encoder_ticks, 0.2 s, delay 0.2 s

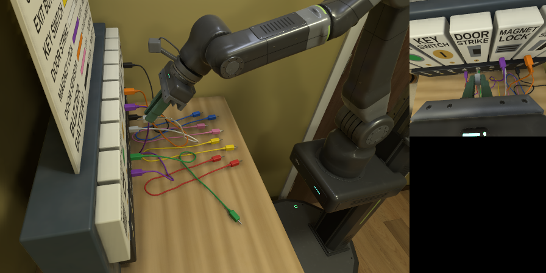R joints -3 27 77 -6 39 11, 686 -49 213, 60 -4 -80, -8 -100 -1, 13. Torso joints 475. Camera 746 486 643, -26 -69 -68, -96 29 7
2015,2352,2928,1975,2496,2174,13,475

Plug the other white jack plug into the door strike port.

2017,2385,2909,1973,2478,2171,0,475
